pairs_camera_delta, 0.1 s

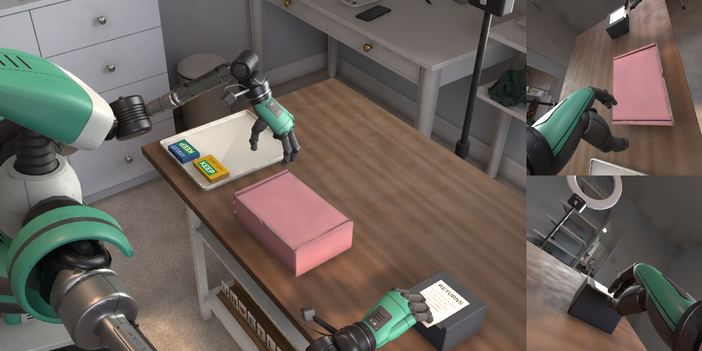R 287 257 1229, 70 18 69, 47 -85 -25, 4, tips 15 36 125, 21 57 125, 3 53 126, -13 51 122, -28 56 109. L 17 -54 1530, -13 74 66, -88 -40 27, 70, tips 15 -4 124, 24 -89 126, 7 -90 125, -10 -40 66, -21 -39 60. Base. Camera 1042, -3 -80 -60

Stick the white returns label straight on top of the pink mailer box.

R: position x=+0 y=+0 z=+0 rotation rx=+0.0 ry=+0.0 rz=+0.1 grip=-3 thumb thumb_x=+0 thumb_y=+2 thumb_z=+0 index index_x=+0 index_y=-4 index_z=+0 middle middle_x=+0 middle_y=-2 middle_z=+0 ring ring_x=+0 ring_y=+0 ring_z=+0 little little_x=+0 little_y=-3 little_z=+0 | L: position x=+0 y=+0 z=+0 grip=+1 thumb thumb_x=+0 thumb_y=+0 thumb_z=+0 index index_x=+0 index_y=+0 index_z=+0 middle middle_x=+0 middle_y=+1 middle_z=+0 ring ring_x=+0 ring_y=+0 ring_z=+0 little little_x=+0 little_y=+0 little_z=+0 | base forward=+0 left=+0 turn_left=+0.0
